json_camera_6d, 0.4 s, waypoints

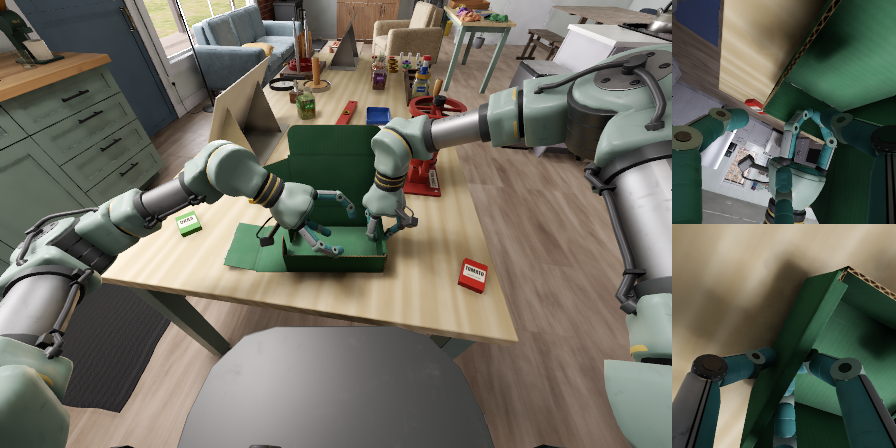R 103 29 618, -4 75 66, -100 -8 3, 6, tips 0 -17 145, 7 4 142, -6 5 142. L 3 15 519, 75 45 48, -56 5 83, 75, tips 0 46 147, 39 -23 147, -39 -23 147. Base. Head 0 47. Camera 1296, 0 -68 -73
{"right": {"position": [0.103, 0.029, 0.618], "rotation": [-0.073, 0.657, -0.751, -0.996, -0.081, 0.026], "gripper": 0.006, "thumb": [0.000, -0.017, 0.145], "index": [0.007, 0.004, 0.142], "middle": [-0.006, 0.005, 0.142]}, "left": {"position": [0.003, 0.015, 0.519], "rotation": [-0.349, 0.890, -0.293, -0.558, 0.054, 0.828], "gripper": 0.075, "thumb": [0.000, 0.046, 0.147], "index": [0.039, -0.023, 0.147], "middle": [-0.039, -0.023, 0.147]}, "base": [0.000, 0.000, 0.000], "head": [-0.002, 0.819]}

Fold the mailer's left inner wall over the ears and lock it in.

{"right": {"position": [0.102, 0.031, 0.619], "rotation": [-0.070, 0.656, -0.751, -0.996, -0.082, 0.022], "gripper": 0.001, "thumb": [0.000, -0.009, 0.142], "index": [0.003, 0.002, 0.140], "middle": [-0.003, 0.001, 0.140]}, "left": {"position": [-0.105, 0.000, 0.533], "rotation": [-0.310, 0.820, -0.481, -0.752, 0.098, 0.652], "gripper": 0.076, "thumb": [0.000, 0.046, 0.147], "index": [0.040, -0.023, 0.147], "middle": [-0.040, -0.023, 0.147]}, "base": [0.000, 0.000, 0.000], "head": [-0.001, 0.819]}
